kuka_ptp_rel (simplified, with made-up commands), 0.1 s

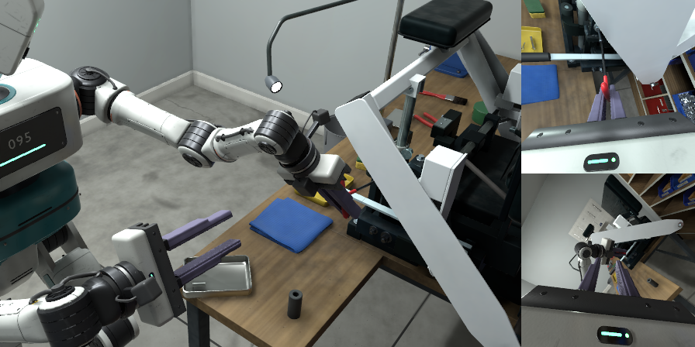R joints 76 12 -31 50 -66 72 1, 645 25 1084, 11 99 -7, 47 -11 -88, 36. L joints 78 11 -29 56 -1 -107 -87, 694 347 952, 38 51 -77, 92 -10 39, 10. Torso joints 217. Camera 1056 -463 1632, -48 67 -57, 80 60 4

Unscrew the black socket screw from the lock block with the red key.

R: PTP_REL {A1 0.01, A2 -0.02, A3 -0.04, A4 0.09, A5 -0.05, A6 -0.06, A7 0.08}
L: PTP_REL {A1 0.55, A2 -1.00, A3 -1.02, A4 -2.86, A5 -1.45, A6 1.33, A7 1.67}
L: GRIP(0.3)
